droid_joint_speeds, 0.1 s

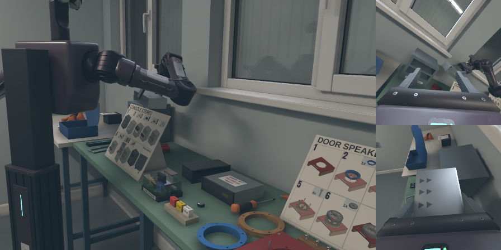R joints 61 45 -43 100 -72 -1 -105, 565 -77 302, 32 67 -67, 87 -49 -8, 106. L joints -38 41 45 133 -40 21 -90, 445 270 352, 75 -66 -5, -54 -66 52, 89. Torso joints 786. Base. Camera -872 -1013 498, 88 43 -20, 44 -90 2

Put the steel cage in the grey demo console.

[0.46, -0.75, -0.29, -0.52, -0.03, -0.29, 0.14, 0.12, 0.08, -0.23, -0.39, -0.22, 0.09, -0.10, 0.55, 0.23, -0.001, 0.000, 0.000, 0.00]
